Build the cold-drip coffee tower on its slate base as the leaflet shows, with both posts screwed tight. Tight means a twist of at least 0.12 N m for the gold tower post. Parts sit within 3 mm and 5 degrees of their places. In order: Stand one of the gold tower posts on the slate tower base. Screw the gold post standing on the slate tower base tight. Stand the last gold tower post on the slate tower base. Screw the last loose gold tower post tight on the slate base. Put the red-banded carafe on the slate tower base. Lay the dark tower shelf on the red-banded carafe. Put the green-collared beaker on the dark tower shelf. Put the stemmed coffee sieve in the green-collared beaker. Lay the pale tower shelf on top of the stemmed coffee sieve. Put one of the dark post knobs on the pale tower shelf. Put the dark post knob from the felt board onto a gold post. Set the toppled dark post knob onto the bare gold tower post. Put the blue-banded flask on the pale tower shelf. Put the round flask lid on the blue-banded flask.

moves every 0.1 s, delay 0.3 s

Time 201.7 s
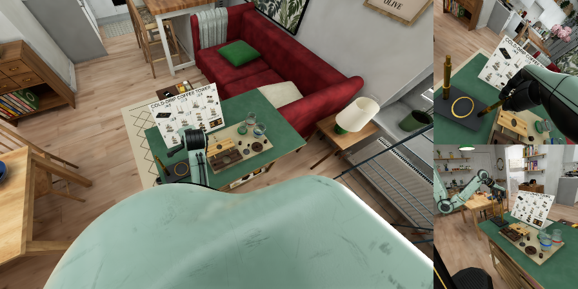C559 R468677355500600500462500593000t510546650i529565651m508553588r487550578e495663255

Rt512513496
Rt511515495
Rt505500499i499502500
Rt503497500i498505500
Rt502496500i498506500
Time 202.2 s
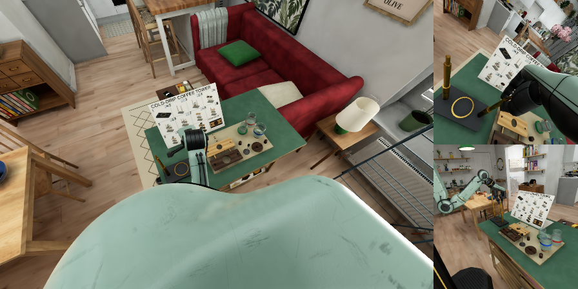C559 R468677355500600500462500593000t516542650i523568651m508553588r487550578e495663255

Rt499497500i501504500
Rt493499500i507501500
Rt488504500i511496500
Rt487507500i511493500
Rt493508499i506493499
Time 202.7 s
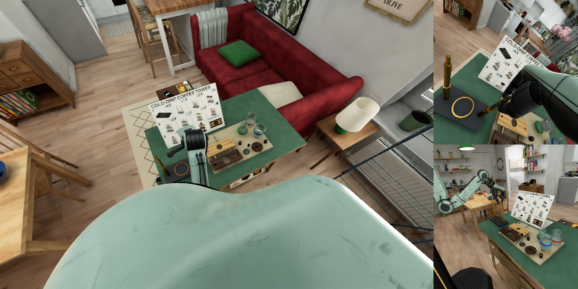C559 R468677355500600500462500593007t519538649i522575651m508553588r487550578e495663255

Rt502510499i500491498
Rt509512499i495488497
Rt511512499i494488497
Rt511507499i496494498
Rt511507499
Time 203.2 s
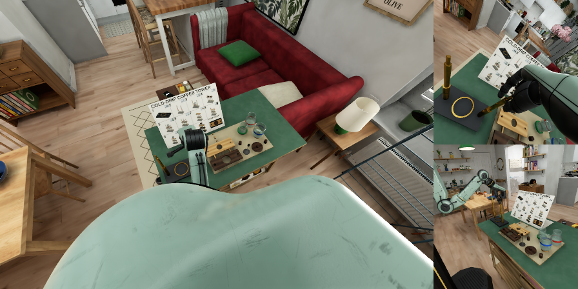C559 R468677355500600500462500593000t507548649i533564650m508553588r487550578e495663255

Rt512508498i497494497
Rt513509498
Rt513510497i496493497
R500501500t513511496i496491496
Rt512513496
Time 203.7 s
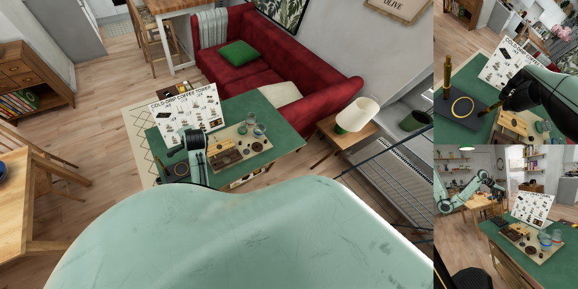C559 R468677355500600500462500593000t509546649i528565650m508553588r487550578e495663255

Rt511514495i498489496
Rt510515495
Rt504498499i498503500
Rt502496500i499506500
Rt501496500i500505500
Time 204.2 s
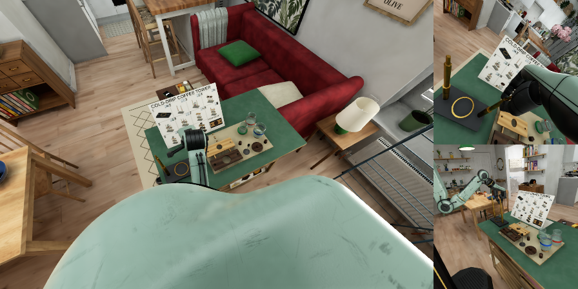C559 R468677355500600500462500593000t517542649i522569651m508553588r487550578e495663255

Rt495498500i504503500
Rt490502500i510498500
Rt487506500i512495500
Rt491508500i509493500
Rt498509499i502492499
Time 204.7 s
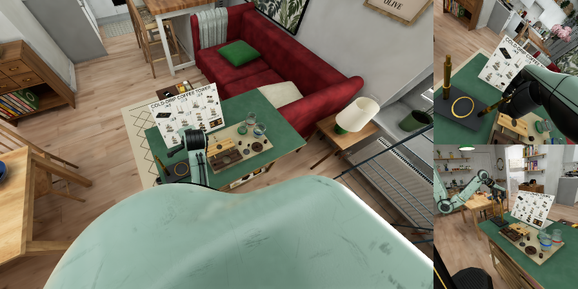C559 R468677355500600500462500593006t517538649i524574651m508553588r487550578e495663255

Rt506511499i496489498
Rt511512498i494487496
Rt513507500i496493498
Rt512507499
Ri497494497
